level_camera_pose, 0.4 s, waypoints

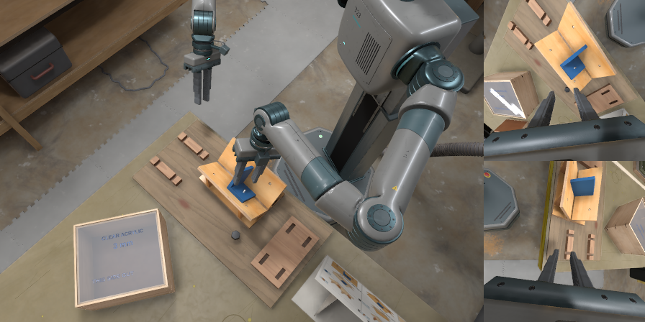R -123 1069 753, -7 87 -49, -64 -41 -64, 29. L 27 1007 422, -22 95 -23, 93 28 22, 48. Base. Camera 1254, 1 90 43, 100 -2 0
R469767438493587451436459436029 L507752355478595477593528522048 B500500500

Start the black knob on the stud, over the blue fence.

L504758344485598485563521574048
